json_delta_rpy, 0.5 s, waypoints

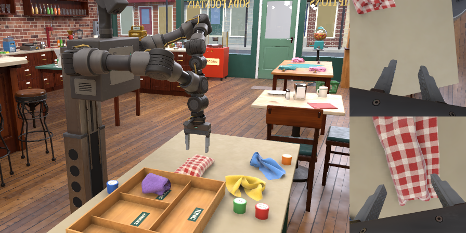R 536 -48 108, -1 0 -100, -100 -1 1, 79. L 442 207 250, -1 0 -100, -87 49 1, 40. Base. Camera 1024 -1427 657, -38 88 -26, 92 40 0

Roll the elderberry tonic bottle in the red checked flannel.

{"right": {"position": {"x": -1.7, "y": 0.7, "z": -30.5}, "rotation": {"roll": 0.0, "pitch": -0.1, "yaw": 0.0}, "grip": 0.80}, "left": {"position": {"x": 0.1, "y": 0.2, "z": -0.1}}}
